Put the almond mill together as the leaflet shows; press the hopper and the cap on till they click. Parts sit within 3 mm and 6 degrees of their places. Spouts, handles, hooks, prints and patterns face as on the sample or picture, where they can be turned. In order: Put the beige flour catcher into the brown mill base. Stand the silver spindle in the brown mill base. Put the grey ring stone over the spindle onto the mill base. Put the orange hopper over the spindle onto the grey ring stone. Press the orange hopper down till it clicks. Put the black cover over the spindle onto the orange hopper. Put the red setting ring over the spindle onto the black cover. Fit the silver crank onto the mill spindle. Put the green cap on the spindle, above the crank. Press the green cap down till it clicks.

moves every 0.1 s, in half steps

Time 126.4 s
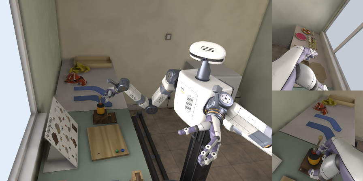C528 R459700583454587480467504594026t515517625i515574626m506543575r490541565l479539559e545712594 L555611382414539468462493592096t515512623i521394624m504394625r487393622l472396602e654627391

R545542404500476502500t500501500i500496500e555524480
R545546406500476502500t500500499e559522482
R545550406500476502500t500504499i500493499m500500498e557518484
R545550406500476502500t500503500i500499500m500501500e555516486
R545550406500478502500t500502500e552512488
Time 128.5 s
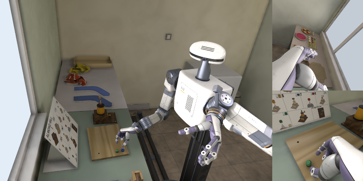C528 R493736512468585457420500560021t515522624i515572626m506543574r490541565l479539559e569719587 L555611382414539468462493592096t515512623i521394624m504394625r487393622l472396602e654628391

R492516490
R489528484
R485536479t500505500i500495500
R487536482
R490530488t500502500i500498500e480498499
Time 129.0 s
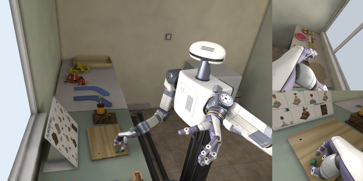C528 R490743508468585457420500560016t515525624i515569626m506543574r490541565l479539559e568720584 L555611382414539468462493592096t515512623i521394624m504394625r487393622l472396602e654628391

R494520494t500506499i500493499m500500499e480498505
R496512498t500499500i500498500m500501500e486498504
R500506498t500504499i500494499m500500499
Rt500499500i500502500m500500501
R500500500
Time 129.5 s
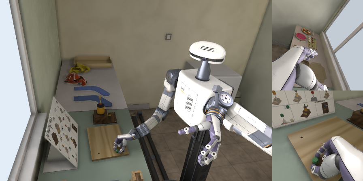C528 R489746507468585457420500560010t515528624i516564625m506543574r490541565l479539559e565720585 L555611382414539468462493592096t515512623i521394624m504394625r487393622l472396602e654627391

Rt500503500i500496500
Ri500496500
Rt500504500i500495500
Rt500499501i500499500
Rt500503499i500495498m500500499
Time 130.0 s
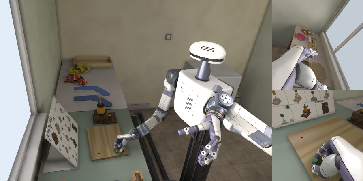C528 R489746507468585457420500560008t515529624i516562626m506543575r490541565l479539559e565720585 L555611382414539468462493592096t515512623i521394624m504394625r487393622l472396602e654628391

Rt500508498i501491497m500500497r500500497l500500498
Rt501511497i502490497l501500497
R500496500t501511497m500500497r500500497
R500488500t501511497i501491497m500500497r500500497l501501497
R500472500i501490497m500500497
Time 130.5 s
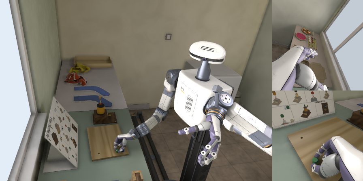C528 R489745507468585457420500560006t515531624i516561625m506544571r490541562l479539556e565720585 L555611382414539468462493592096t515512623i521394624m504394625r487393622l472396602e654628391

R500462500m500500497r500500497l500500498
R500462500m500500497r500500497l500500498
R500472500
R500482500m500500497r500501497l500501498
R500494500
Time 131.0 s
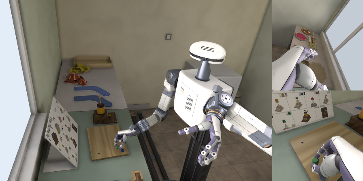C528 R489737507468585457420500560006t515530624i516561625m507544567r490541558l479540553e564720583 L555611382414539468462493592096t515512623i521394624m504394625r487393622l472396602e654628391

Rm500500497
hold
Rm500501498r499501499l500501499
R498496506500502500500
R491490518502504500500
R483480539502508500500e489496518
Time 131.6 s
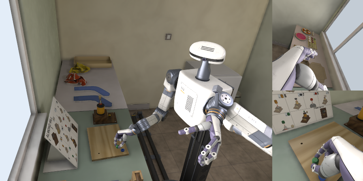C528 R488736509468585458421500561007t515530624i516561625m507545563r490542556l478541551e564720583 L555611382414539468462493592096t515512623i521394624m504394625r487393622l472396602e654628391

R472466563500514500500e487494528
R463456581500518500500e487492532
R459452593500522500500e485490531
R457452595500522500500e483490531
R457450595500522500500e481490529
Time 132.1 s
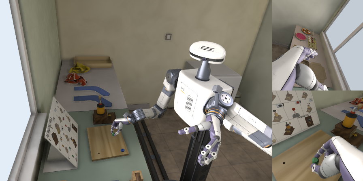C528 R479726529462585463431500572007t515530624i516561625m507545563r490542556l478541551e561717591 L555611382414539468462493592096t515512623i521394624m504394625r487393622l472396602e654628391

R459450595500522500500e477490527
R459450593500522500500e475488525
R459450595500522500500e473486525
R457450595502522500500e471484523
R457452595502522500500e469484521
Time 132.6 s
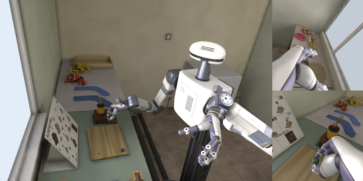C528 R469713553455585471446500584007t515530624i516561625m507545563r490542556l478541551e554714598 L555611382414539468462493592096t515512623i521394624m504394625r487393622l472396602e654628391

R457452595502522500500e467482521
R457456595500522500500e467482523
R457462595500522500500e471480523
R457468597500520500500e475480523
R457478601500522500500e479482525
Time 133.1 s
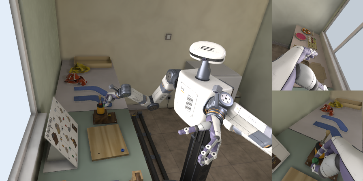C528 R457703578451585480462500592007t515531624i516561625m507545563r490542556l478541551e547709603 L555611382414539468462493592096t515512623i521394624m504394625r487393622l472396602e654628391

R455488600502522500500e481482525
R455496598502520500500e483484521
R463506579500516500500e491488516
R480518545500510500500
R493518518
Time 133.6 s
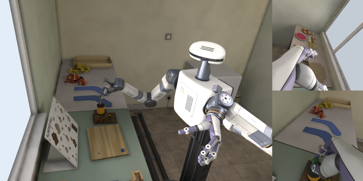C528 R448702598449585487476501597007t515531624i516561625m507545563r490542556l478541551e544706608 L555611382414539468462493592096t515512623i521394624m504394625r487393622l472396602e654628391

hold
hold
R500500498
hold
R500502500
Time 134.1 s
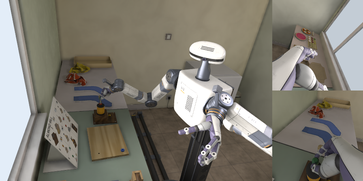C528 R448704599449585488477500597007t515531624i516561625m507545563r490542556l478541551e545706608 L555611382414539468462493592096t515512623i521394624m504394625r487393622l472396602e654628391

R500506498
R498510498
R498512498
R500510500
R500510500
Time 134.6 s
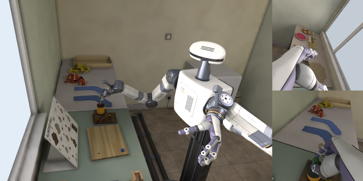C528 R447706599449585488477500597007t515531624i516561625m507545563r490542556l478541551e545707608 L555611382414539468462493592096t515512623i521394624m504394625r487393622l472396602e654628391

R500510500
hold
hold
hold
R500498500
R500494500
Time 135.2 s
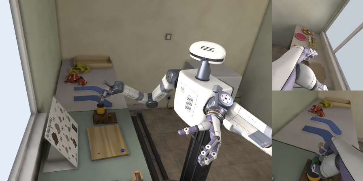C528 R447707599449585488477500597007t515531624i516561625m507545563r490542556l478541551e546707608 L555611382414539468462493592096t515512623i521394624m504394625r487393622l472396602e654628391

R500488500
R500484500
R500486500
R500490500
hold
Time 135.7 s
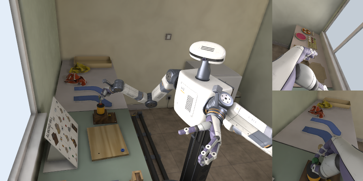C528 R447705599449585488477500597007t515531624i516561625m507545563r490542556l478541551e545707608 L555611382414539468462493592096t515512623i521394624m504394625r487393622l472396602e654628391

hold
hold
R498506502
R498514504
R498516504
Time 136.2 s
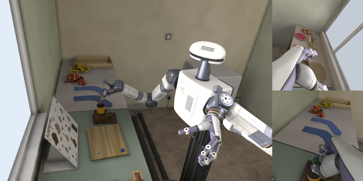C528 R447706600449585488477500597007t515531624i516561625m507545563r490542556l478541551e545707608 L555611382414539468462493592096t515512623i521394624m504394625r487393622l472396602e654628391

R500512502
R500510500
R500514500
hold
hold
